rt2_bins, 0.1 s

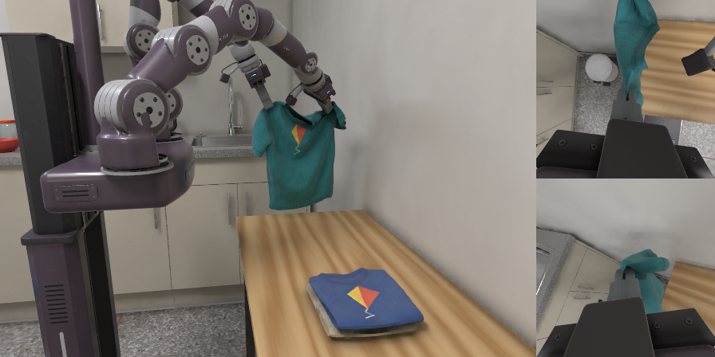R 570 290 357, 50 61 -61, 50 -79 -37, 3. L 377 293 371, 43 13 -89, -6 -98 -18, 2. Base. Camera 208 -914 421, 13 96 -23, 99 -14 -1

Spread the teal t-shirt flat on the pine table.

0 128 134 122 130 125 129 255 128 134 123 129 131 128 255 128 128 128
